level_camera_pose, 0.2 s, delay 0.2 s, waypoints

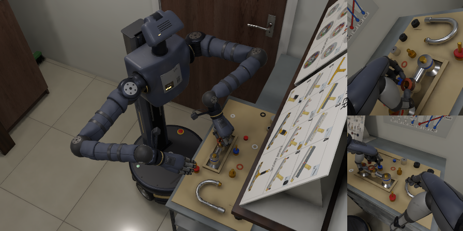R -63 1395 885, 17 87 47, 94 0 -34, 96, tips 15 -12 123, 21 106 124, 4 106 125, -13 107 122, -28 104 102. L 122 1468 1024, 0 100 0, -55 0 84, 17, tips 17 -22 107, 18 -62 109, 6 -45 63, -10 -42 56, -22 -41 51. Base. Camera 1556, -5 77 63, 100 7 0
R484849471517587547594500466096t500500500i500500500m500500500r500500500l500500500 L531867506500600500445500584017t500500500i500500500m500500500r500500500l500500500 B500500500

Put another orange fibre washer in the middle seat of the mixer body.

R484849471517587546594500466096 L531871505500600500444500583001t500497498i501508496m500501500l501501501 B501500499
